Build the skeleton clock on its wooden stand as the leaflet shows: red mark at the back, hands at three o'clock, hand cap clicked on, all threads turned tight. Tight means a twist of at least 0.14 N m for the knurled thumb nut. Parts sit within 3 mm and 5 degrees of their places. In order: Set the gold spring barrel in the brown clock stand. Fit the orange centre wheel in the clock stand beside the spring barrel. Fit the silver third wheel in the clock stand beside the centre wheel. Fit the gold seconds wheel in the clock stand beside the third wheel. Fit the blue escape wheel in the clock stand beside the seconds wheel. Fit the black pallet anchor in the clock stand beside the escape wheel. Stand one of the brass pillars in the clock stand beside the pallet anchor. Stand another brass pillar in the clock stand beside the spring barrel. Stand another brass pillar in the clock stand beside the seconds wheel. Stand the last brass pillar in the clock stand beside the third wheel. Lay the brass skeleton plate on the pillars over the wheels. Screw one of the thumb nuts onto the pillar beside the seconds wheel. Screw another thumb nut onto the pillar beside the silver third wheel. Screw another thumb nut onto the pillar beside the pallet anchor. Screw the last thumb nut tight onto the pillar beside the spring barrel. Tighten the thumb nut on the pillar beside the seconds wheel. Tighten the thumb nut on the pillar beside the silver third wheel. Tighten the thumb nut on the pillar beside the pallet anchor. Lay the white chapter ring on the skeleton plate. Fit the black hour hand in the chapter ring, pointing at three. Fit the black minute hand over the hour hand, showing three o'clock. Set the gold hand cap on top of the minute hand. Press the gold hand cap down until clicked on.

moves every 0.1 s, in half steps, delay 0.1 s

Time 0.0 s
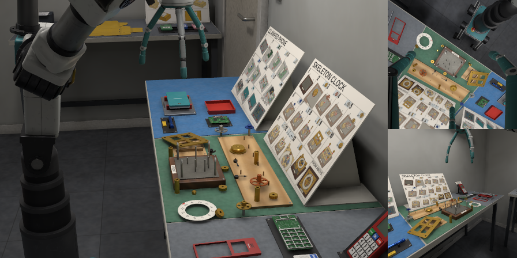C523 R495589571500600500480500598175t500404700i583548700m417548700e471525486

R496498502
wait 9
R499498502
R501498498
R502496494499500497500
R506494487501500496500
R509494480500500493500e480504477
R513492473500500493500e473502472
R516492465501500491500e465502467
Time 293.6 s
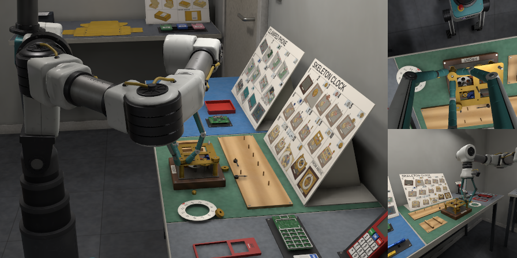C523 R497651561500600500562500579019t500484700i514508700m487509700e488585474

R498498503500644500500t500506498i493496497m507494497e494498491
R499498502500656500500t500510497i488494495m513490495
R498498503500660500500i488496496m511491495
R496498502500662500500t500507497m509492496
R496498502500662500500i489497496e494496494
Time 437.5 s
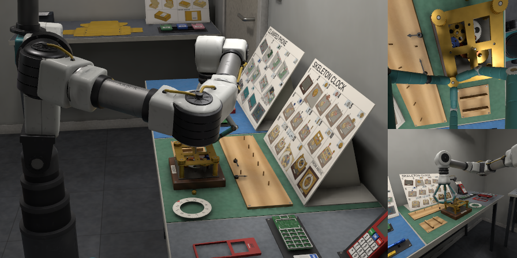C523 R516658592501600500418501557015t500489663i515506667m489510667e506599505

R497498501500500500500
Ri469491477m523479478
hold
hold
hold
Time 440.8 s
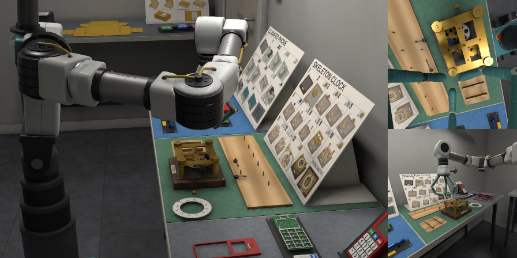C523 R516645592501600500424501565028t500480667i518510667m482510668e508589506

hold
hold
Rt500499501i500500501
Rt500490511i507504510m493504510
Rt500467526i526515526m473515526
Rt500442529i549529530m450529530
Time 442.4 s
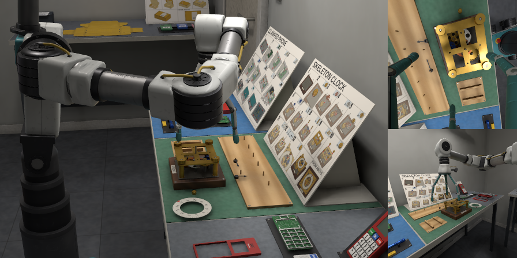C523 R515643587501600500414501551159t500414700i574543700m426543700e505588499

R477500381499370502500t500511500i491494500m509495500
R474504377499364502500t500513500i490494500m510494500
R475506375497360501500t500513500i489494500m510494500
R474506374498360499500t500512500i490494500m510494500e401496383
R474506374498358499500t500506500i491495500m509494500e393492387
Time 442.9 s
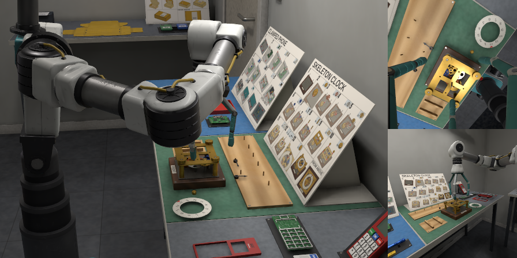C523 R511644563500600500405500469122t500434699i559534699m441534699e490589477

R474508374499358502500t500505500i496497500m504497500e387490395
R474516377499358502500t500502500
R477528383499360502500t500510500i490494500m510495500
R479552399500360500500t500501500i499499500m502499500
R483574418498364499500
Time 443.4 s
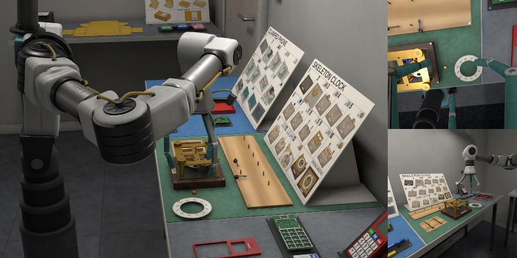C523 R507647539500600500469500405098t500445699i548527699m452528700e469588458

R486588445498384499500t500495500i504503500m496502500
R492588468498412499500
R494564487500446500500
R498536496
hold
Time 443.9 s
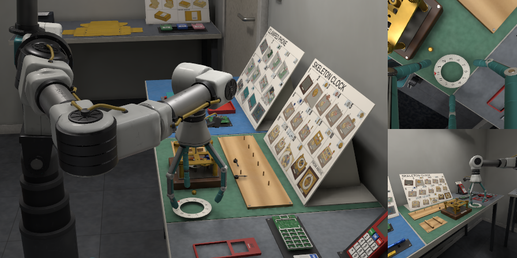C523 R505662530500600500532500405105t500441699i551530700m449529700e460590454

hold
hold
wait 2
R496500502
R494504501
R493508503
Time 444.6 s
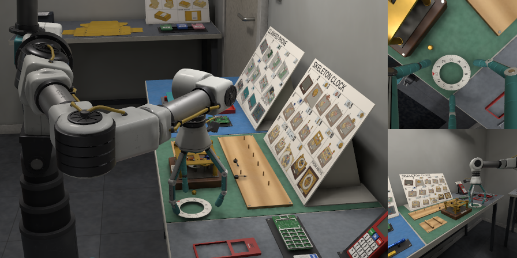C523 R505664530500600500535500406105t500440699i551530700m449529700e460590454

R493510503498502499500
R494510501
R496510502
R496510502
R496510502
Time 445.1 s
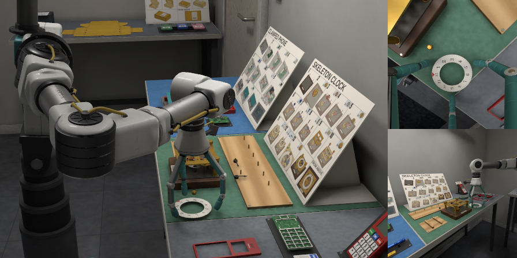C523 R505666530500600500534500406105t500440699i551530700m449529700e460590454

R498508503
R499506502
hold
R497502501
hold
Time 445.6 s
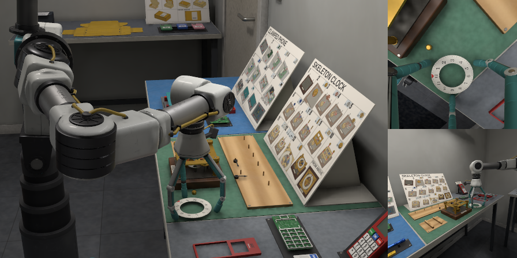C523 R504668530500600500534500406105t500440699i551530699m450529699e460591454

hold
Rt500503500i498499500m502499500
R499500502500500500500t500505500i496497500m504497500
R499498502t500505500m505497500
Rt500505500i496497500
Rt500505500i495498500m505498500
Ri495498500m504498500
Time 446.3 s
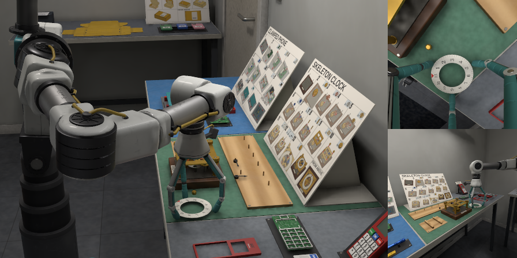C523 R505668530500600500534499406094t500448699i547527699m454527699e460591454

hold
Rt500507500i491495500m509494500
Ri491494500m510494500
Rt500508499i490494499m511494499
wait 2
R498484503t500506500
R498466503500502500500
R498440503500514500500
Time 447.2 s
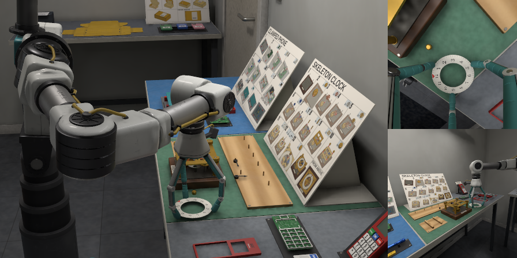C523 R505666530500600500534500406090t500450699i546526699m455526699e460591454

R498420503500530500500
R497408508500558500500
R498404518500584500500
R499412538500602500500
R500426558500610500500
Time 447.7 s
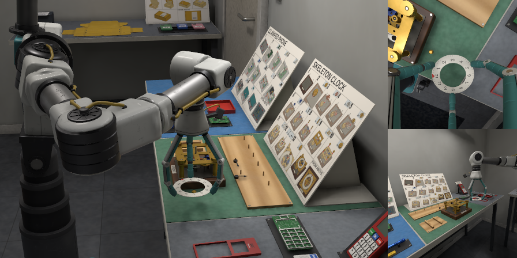C523 R505651532500600500496500400090t500450699i546526699m455526699e463588455

R502444576500614500500e574498545
R501460588499616502500
R504472594500616500500
R504480599500616500500
R502484600500616500500
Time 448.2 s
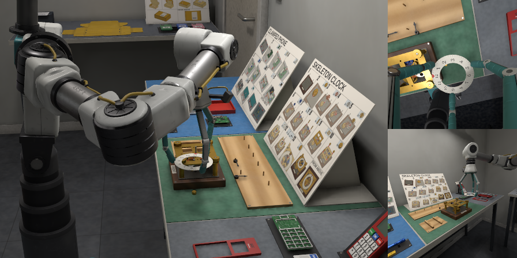C523 R506643548500600500428500431090t500450699i546526699m455526699e479589466

R502486600500616500500
R502488600500616500500e573498578
R502494600500616500500i489496500e567498576
R502506598500616500500e561502577
R502520590500610500500e551510571
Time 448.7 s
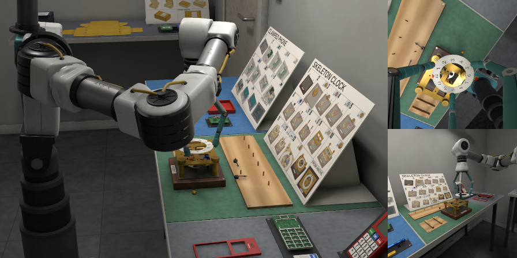C523 R507641567499600500400499500090t500450699i546527700m455526699e495589482

R501536570500586500500
R499542548501558498500
R498534525
R498520511501514498500
Ri490494499m511496499
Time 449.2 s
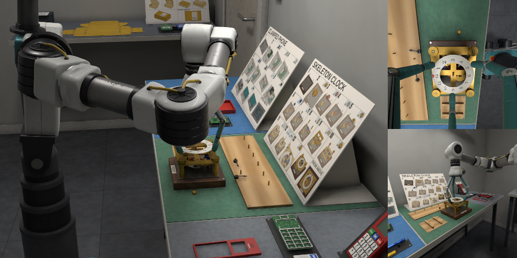C523 R507648576500600500408500539090t500450699i545527700m455526699e500592490

hold
hold
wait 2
R496500502499500502500
R496502502i489496499m510494499
R496504502
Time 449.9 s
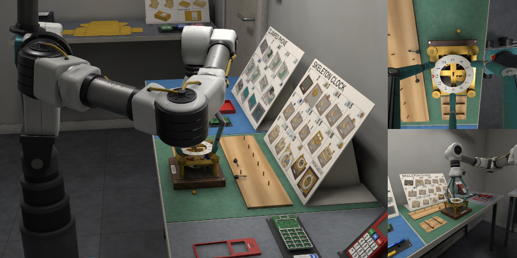C523 R507649576499600500408499540090t500450699i546526700m456527699e500592490

R496506502
R496506502
R496506502
R499504502
R499502502
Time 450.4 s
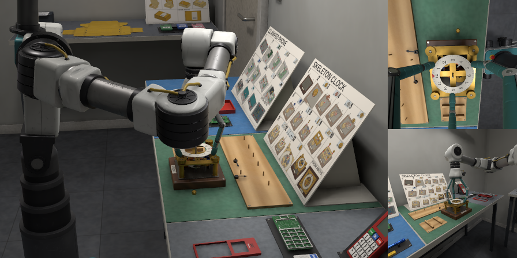C523 R507650577499600500408499540090t500450699i545527700m455526699e500593490

R499502502
hold
hold
R497500501i490494499
hold
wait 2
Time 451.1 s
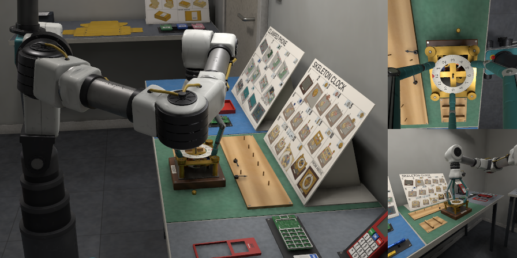C523 R507651576499600500408499540091t500450699i546526700m455526699e500594490

Rt500505500i492496500m508497500
Rt500502500i497499500m503499500
Rt500499500i501500500m499500500
Rt500499500i501501500m499501500
Rt500498500i501501500m498501500
Rt500497500i502501500m498501500
Rt500494500i504502500m496502500
Ri503501500m495502500
Ri501501500m496502500
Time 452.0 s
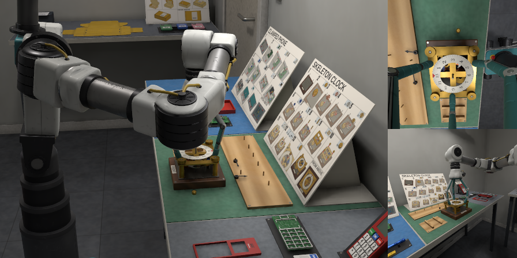C523 R507651576499600500408499540102t500443699i550529700m451529699e500594490

hold
hold
Rm501500500
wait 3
R498496503
R498482503
R498468503
R497466501m501499500
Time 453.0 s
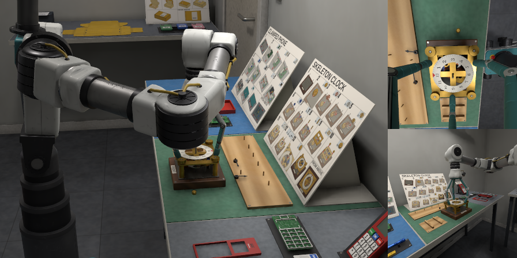C523 R507649577499600500408499540103t500443699i550529700m449529699e500593490

hold
hold
hold
hold
R527494492493488496500t500503500i498499500m503498500
R559490480488474492500t500509500i493496500m508496500e501470498
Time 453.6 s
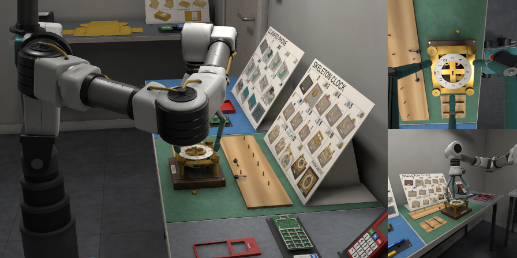C523 R507647576499600500408499540102t500443699i550529700m450529699e500592490

R600486466479456488500t500512500i490494500m511494500e505450503
R624490455474442485500t500512500i490494500m511494500e506450506
R629518452470434484500t500512500i490494500m510494500e507470512
R618552457468434486500t500511500i490494500m509494500
R583578469471446490500t500503500i496498500m504498500
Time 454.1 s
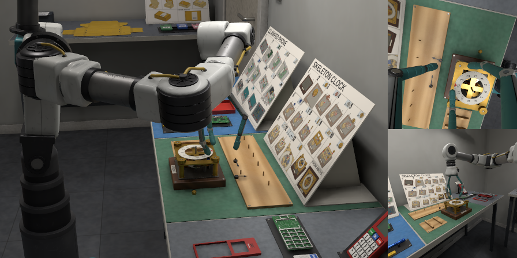C523 R527647568509599487401510508069t500460699i536521700m465520699e502585492

R548584482478462493500t500507499i490495499m510494499
R520564492487478494500t500502500i497498500m502499500
Rt500504499i495497499m504498499
Rt500499501i502501501m497502501
R498502503498498499500i501501500
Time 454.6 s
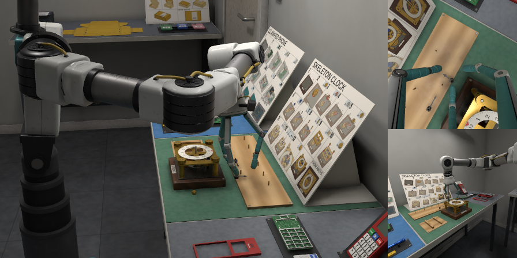C523 R537659564516596478402513486052t500467699i528516699m472516699e503588494

Rm498501501
hold
R497498501
R499506502
R499514502
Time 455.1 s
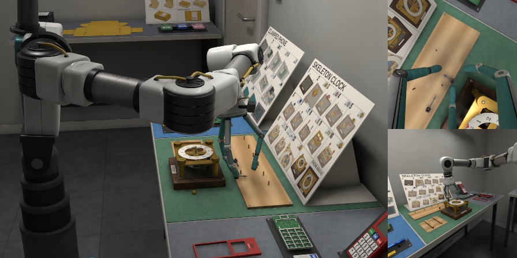C523 R537660565517596478402514485056t500466700i529517699m470517700e503588495

R498520503
R499520502
R501514498
R504508493
R507502490
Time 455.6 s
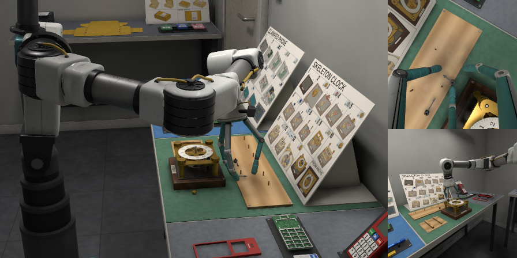C523 R537663564517596478402513485056t500466700i529517699m470517700e503590495

R509498487
R509498487
R508496488
R503488495
R499480502
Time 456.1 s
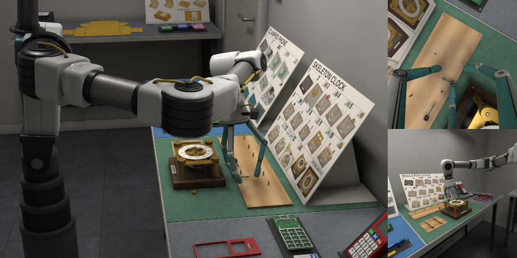C523 R539663562517596478402513485055t500466700i529517699m470517700e502590493

R494470506
R493464507
R494470506
hold
hold
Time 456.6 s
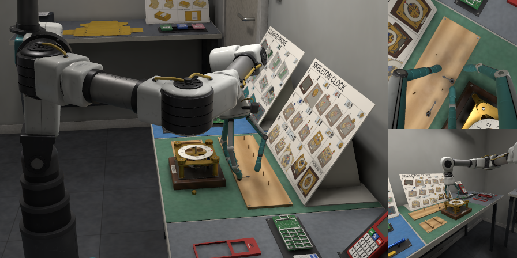C523 R538659562517596478402514485055t500466700i529517699m470517700e502588493

hold
hold
R498496503501462513500t500503500i498499500m503498500
R497496505503424524500t500509500i493496500m508496500
R498496506505394532500t500513500i490494500m511494500
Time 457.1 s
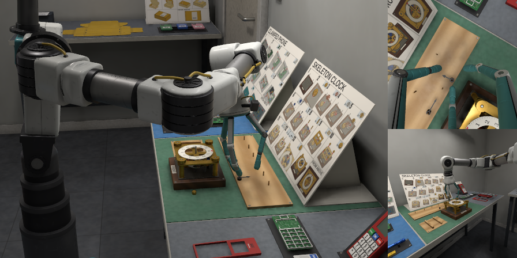C523 R538658563516597479403511477052t500468700i529517699m472516700e502587492

R497498505508380534500t500513500i490494500m511494500
R497502505510374531500t500506500i491495500m505497500e481502471
R498506503513372528500t500504500i496497500m504497500
R499512502514382522500t500502499i499499499m502499499
R499518502513400516500t500507498i495497498m508495498
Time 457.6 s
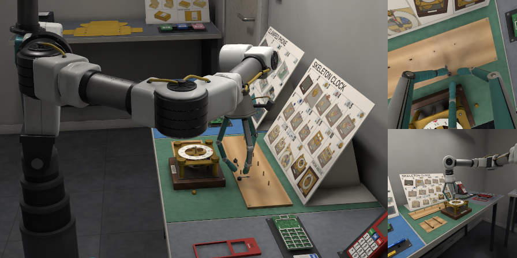C523 R537659564505600493448497415024t500482700i516509699m484509700e498588487

R499516502509432511500t500501500i499499500m501499500
R499510502506462506500t500499501
hold
hold
hold
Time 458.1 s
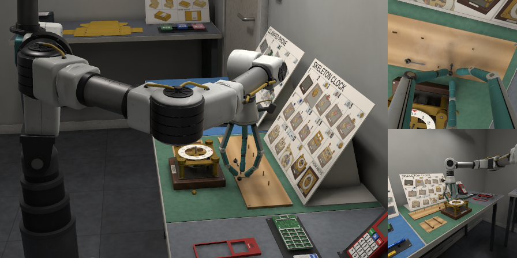C523 R537662565500600500483500401020t500484700i515508699m486508699e497590486

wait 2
R496500502500498500500
R496504502
R496508502500496500500
R496510502
R496510502500496500500
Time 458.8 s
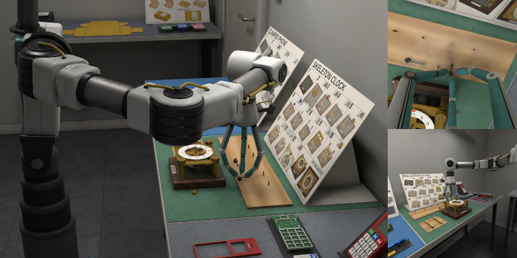C523 R537663565500600500485500401020t500484700i515508699m486508699e497590486

R499510502
R499510502
R499512502
hold
R496506502
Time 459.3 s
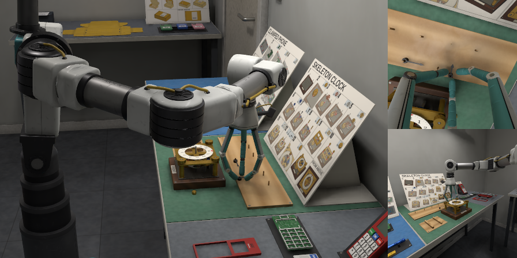C523 R537665565500600500486500401020t500484700i515508699m486508699e497591486

R497504501
hold
hold
Rt500503500i498499500m502499500
Rt500505500i496498500m504498500
Rt500505500m504498500
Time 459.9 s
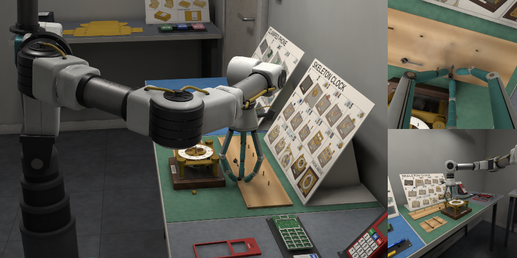C523 R537666565500600500486500401018t500485700i514508699m486508699e497592486

Rt500505500i496498500m501500500
Ri496498501
Rt500504499i497498499m505497498
Rt500505498i495497498m508495497
hold
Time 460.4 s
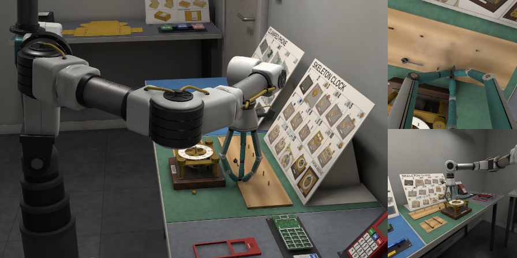C523 R537666565500600500486500401010t500490700i508505699m488507700e497592486

R499500502t500506498m509495497
hold
hold
hold
hold
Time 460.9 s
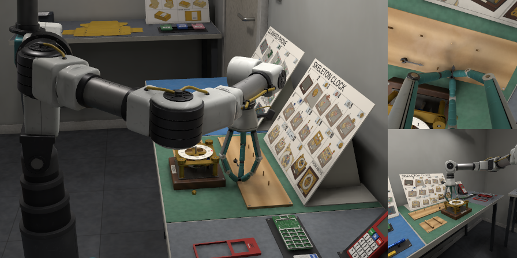C523 R537666565499600500486500401008t500491699i507504698m488507699e497592486

hold
R500498500
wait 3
R499498502
hold
hold
R499482502
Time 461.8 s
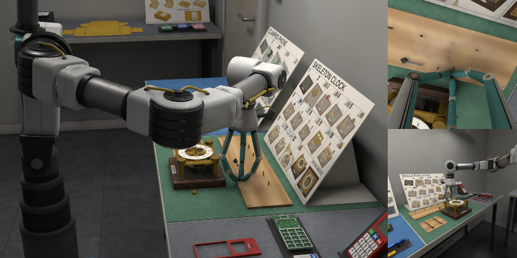C523 R537666565500600500486500401008t500491699i507504698m488507699e497592486

R499464502501502498500
R498438503500518500500t500504499i498499499m507494498
R492420504500540500500i499500500m505494498
R477414509500568500500
R458418515500592500500m506494498e499466497
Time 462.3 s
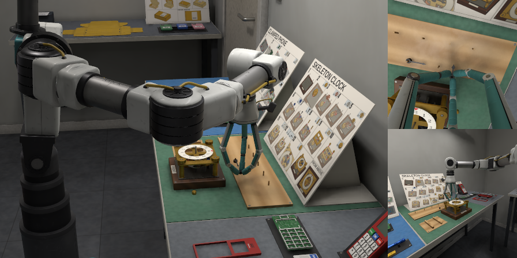C523 R537657565500600500475500403008t500491699i508505699m490507699e497588486

R436434520500606500500t500504499i497498499
R423448525500614500500
R411464529499616502500
R407474531499618502500t500505498i496498498m506494497
R404480532499620502500t500506498m507494497
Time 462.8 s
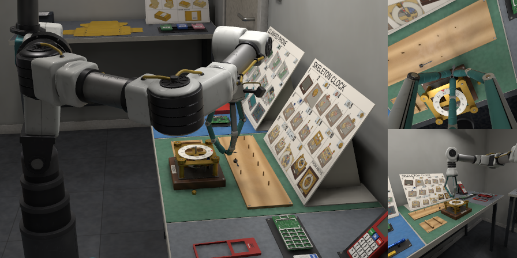C523 R524646569500600500418501443008t500490699i508504699m490507700e497584485

R406482533499618502500e506492509
R413488529500604500500e504490508
R427492526500586500500
R450496517500558500500
hold
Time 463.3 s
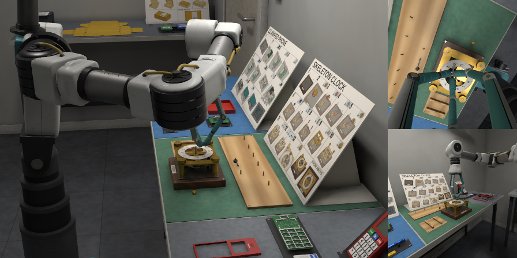C523 R508644575501600500400501508008t500491699i508504698m490507700e499582488

Rt500504499i499499500m505494498
hold
hold
hold
hold
